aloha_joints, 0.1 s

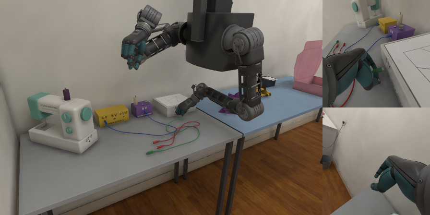R joints 67 0 -54 100 29 -91 41, 521 147 1259, 21 13 -97, 84 49 25, 10, tips 15 29 124, 15 65 126, 7 43 74, -10 40 66. L joints -12 10 -91 102 -51 -77 107, 68 -163 825, 1 -39 -92, -100 -7 2, 1, tips 16 -35 106, 19 -56 108, 6 -45 63, -10 -42 56. Torso joints 456. Base. Camera 841 881 1443, -47 -78 -40, -86 51 1
[-0.210, 0.168, -1.595, 1.788, -0.895, -1.346, 1.860, 0.01, 0.016, -0.035, 0.106, 0.019, -0.056, 0.108, 0.006, -0.045, 0.063, -0.010, -0.042, 0.056, 1.168, 0.008, -0.938, 1.749, 0.510, -1.583, 0.710, 0.11, 0.015, 0.029, 0.124, 0.015, 0.065, 0.126, 0.007, 0.043, 0.074, -0.010, 0.040, 0.066, 0.456, 0.000, 0.000, 0.000]

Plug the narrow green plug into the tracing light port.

[-0.226, 0.127, -1.585, 1.751, -0.908, -1.365, 1.876, 0.00, 0.021, -0.057, 0.092, 0.024, -0.035, 0.093, 0.006, -0.045, 0.063, -0.010, -0.042, 0.056, 1.168, 0.008, -0.938, 1.749, 0.510, -1.583, 0.710, 0.11, 0.015, 0.028, 0.124, 0.015, 0.065, 0.125, 0.006, 0.043, 0.074, -0.010, 0.041, 0.065, 0.456, 0.000, 0.000, 0.000]
